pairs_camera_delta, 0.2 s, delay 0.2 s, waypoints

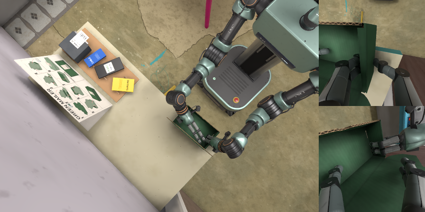R 180 132 1394, 45 71 54, 32 44 -84, 126, tips 0 -78 144, 12 74 146, -12 73 146. L 263 195 1442, -26 3 96, 71 68 18, 4, tips 0 10 142, 12 -11 145, -12 -11 145. Base. Camera 2337, 0 -13 -99

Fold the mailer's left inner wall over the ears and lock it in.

R: position x=+1 y=-17 z=-42 rotation rx=-4.5 ry=+1.5 rz=-5.0 thumb thumb_x=+0 thumb_y=-9 thumb_z=-6 index index_x=+0 index_y=+0 index_z=+0 middle middle_x=+0 middle_y=+1 middle_z=+0 | L: position x=-8 y=+4 z=-3 rotation rx=-0.5 ry=+0.0 rz=-0.1 grip=-4 thumb thumb_x=+0 thumb_y=-16 thumb_z=-8 index index_x=+0 index_y=+11 index_z=-4 middle middle_x=+0 middle_y=+14 middle_z=-6 | base forward=+0 left=+0 turn_left=+0.0
